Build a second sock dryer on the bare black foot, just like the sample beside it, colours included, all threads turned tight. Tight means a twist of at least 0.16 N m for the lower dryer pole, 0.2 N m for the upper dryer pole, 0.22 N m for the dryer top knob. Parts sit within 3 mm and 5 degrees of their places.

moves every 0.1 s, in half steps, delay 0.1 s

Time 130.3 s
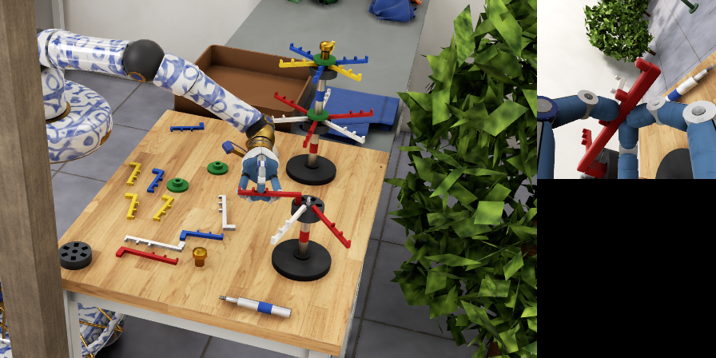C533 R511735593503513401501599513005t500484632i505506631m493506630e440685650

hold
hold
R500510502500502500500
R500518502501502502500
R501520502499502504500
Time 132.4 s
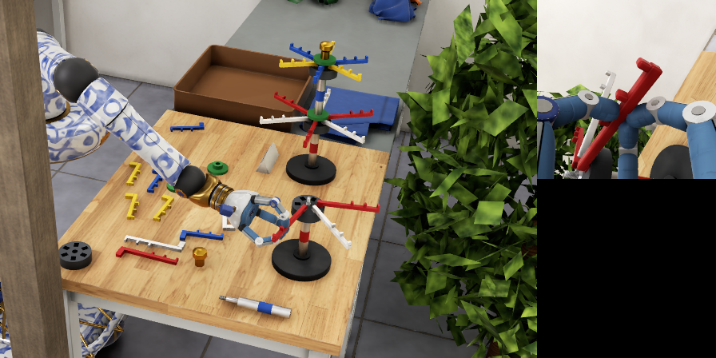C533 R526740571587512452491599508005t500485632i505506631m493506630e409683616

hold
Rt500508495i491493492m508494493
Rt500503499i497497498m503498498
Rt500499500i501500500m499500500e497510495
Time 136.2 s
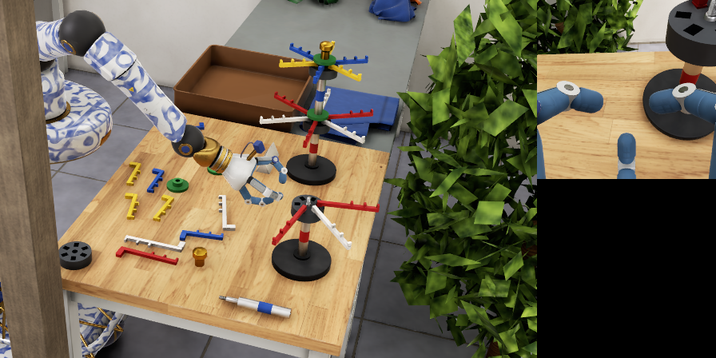C533 R524749619586550499468553421045t500469633i526515632m474515633e412660627

R489524557462450524500
R485522554463450520500
R484516543465450519500
R480516541465448519500
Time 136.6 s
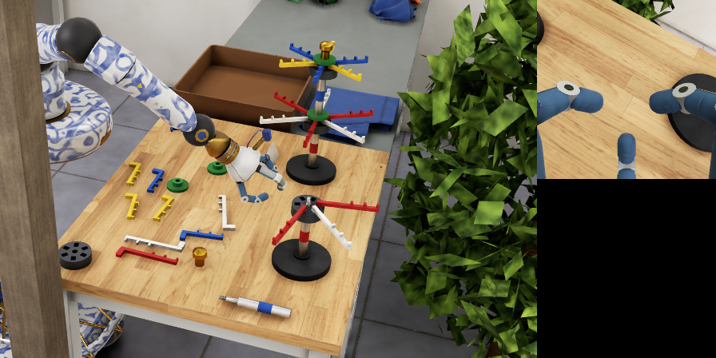C533 R521755632574567511494522403045t500469633i526515632m474515633e409665623

R475516535465448517500
R473518537467448517500
R472518533467444519500
R471516526467442519500
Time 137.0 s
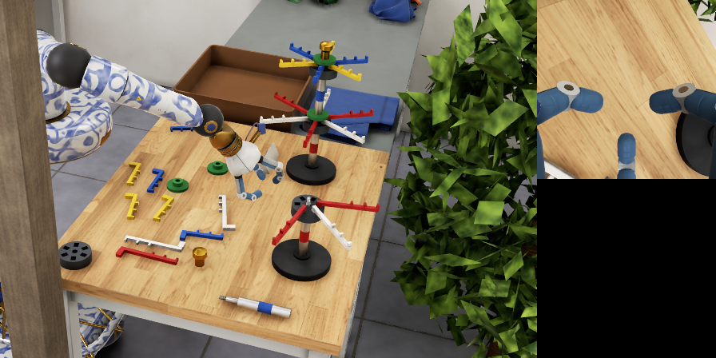C533 R516759640558580517531497405045t500469633i526515632m474515633e406676616

R468516523469442519500
R465514519469440519500e521510509
R466510515469440519500e522508511
R465510508470440522500
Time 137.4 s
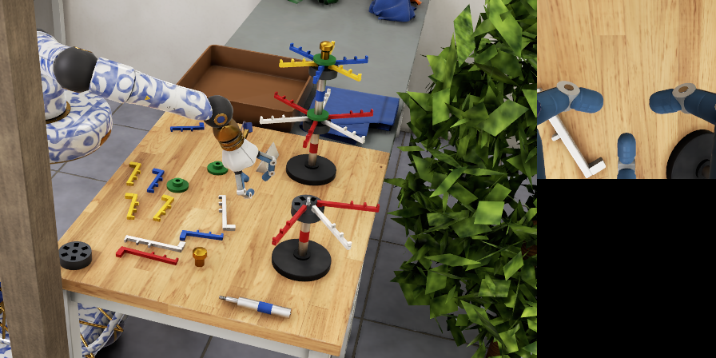C533 R508763645538591517570484430045t500469633i526515632m474515633e410678618

R464508506472438522500
R463506500474438523500
R462506495476438525500
R466510494478444524500e525504518
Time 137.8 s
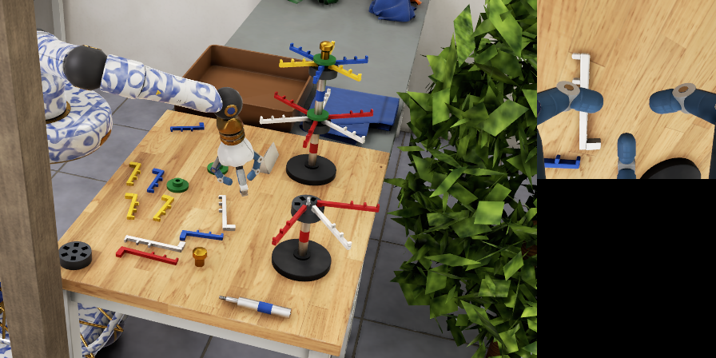C533 R499765646516598510595487473045t500469633i526515632m474515633e415677621

R475516494483456519500
R484514496491472512500
hold
R498502500498498501500
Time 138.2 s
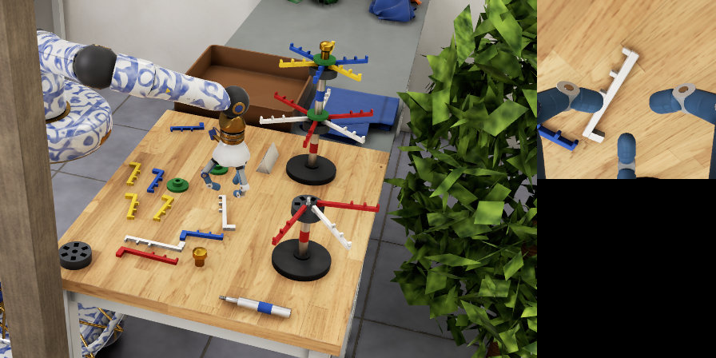C533 R493767645500600501600500507045t500469633i526515632m474515633e419678624

hold
hold
R496524493500504500500t500503500i496497500m504497500
R491548486502506500500
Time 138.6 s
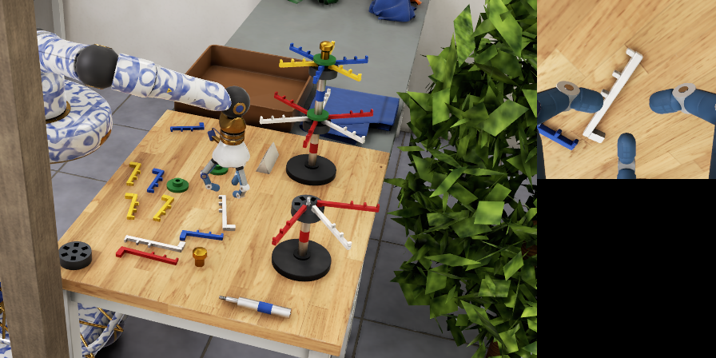C533 R493768645500600500600501508045t500469633i526515632m474515633e419678625

R494552490t500503500m504497500
R499544498500502500500t500504500i498499500
R500532500t500504498i496498498m504498498e504522499
R500522500t500502500i499500500m501500500
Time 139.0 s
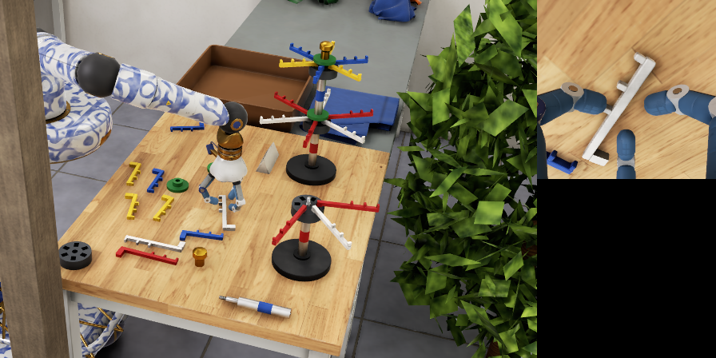C533 R492778643499600500600501505036t500473633i522513632m478512633e420683624

Rt500502499i496498498m504498498
R500502500t500500501i501501501m499501501
hold
hold
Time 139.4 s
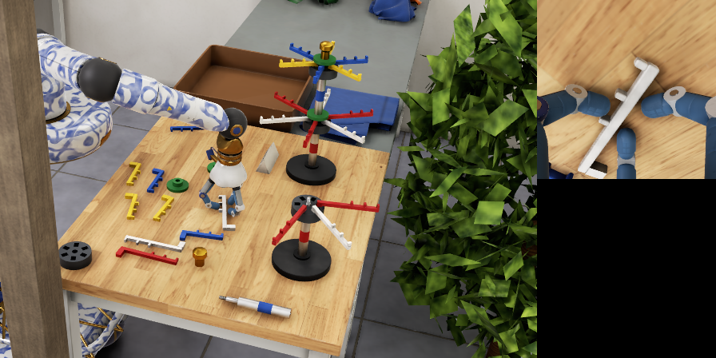C533 R492781643499600500600501505032t500475632i521512632m479512632e420686624

Rt500502500i498499500m502499500
Rt500505500i496497500m504498500
Rt500505500
Rt500504500i496498500m504498500
Rt500503500i496498500m504498500
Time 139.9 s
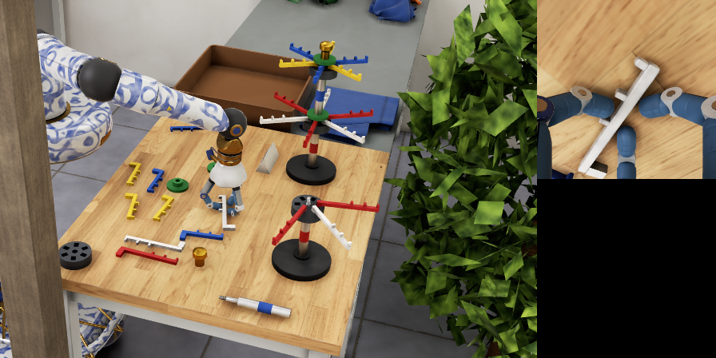C533 R492781643499600500600501505025t500480633i518510632m482510632e420686624

Rt500503500i496498500m504498500
Rt500503500i496498500m504497500
Rt500504500i496498500m504497500
Rt500504500i496498500m504497500
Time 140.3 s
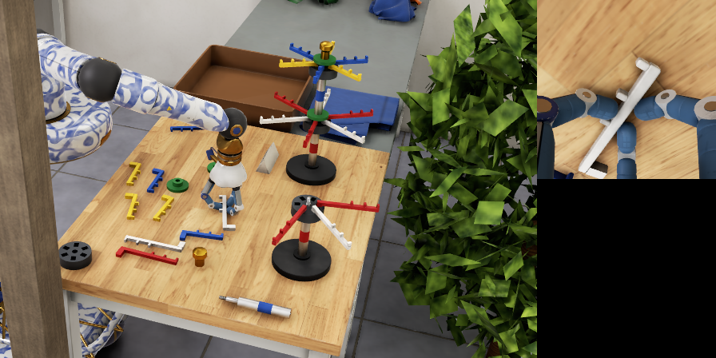C533 R492781643499600500600501505016t500483633i514508632m486508632e420686624

Rt500499500i496497500m500499500
Ri496497500m499500500
Ri496497500
Ri495497500
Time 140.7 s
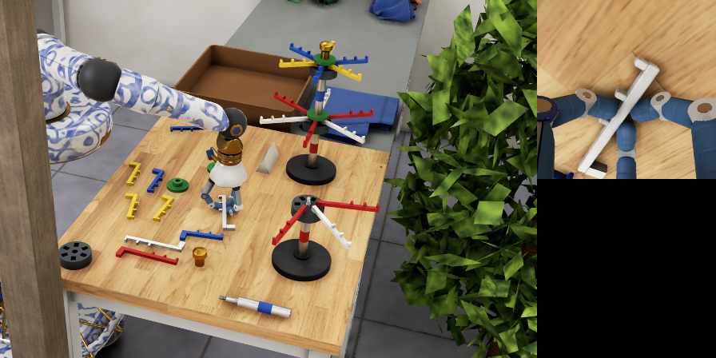C533 R492781643499600500600501505013t500482633i510506633m487507633e420686624

Rt500503499i497498498m503498498
Rt500508496i493495493m510495494
Rt500513492i488492488m515492489
Rt500513491i488490487m513492489
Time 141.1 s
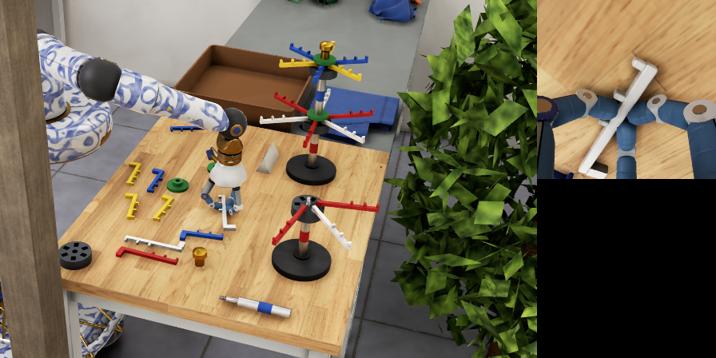C533 R492781643499600500600501505007t500484632i506506632m491506631e420686624

Rt500513492i489489489m511492490
hold
Ri490489490
hold
R500498500
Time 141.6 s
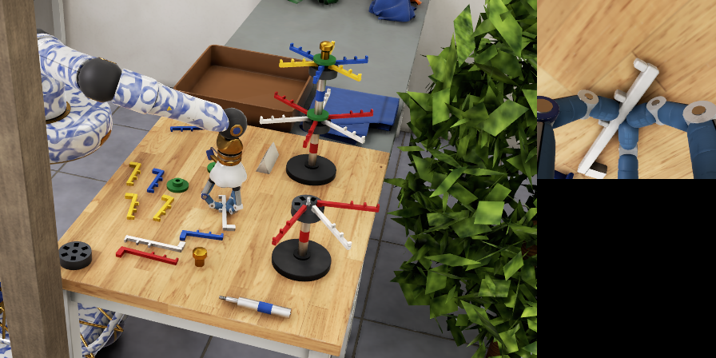C533 R492781643499600500600501505006t500484632i505506631m493506630e420686624

R500490500
R500480500
R498466500
R500452500502502500500
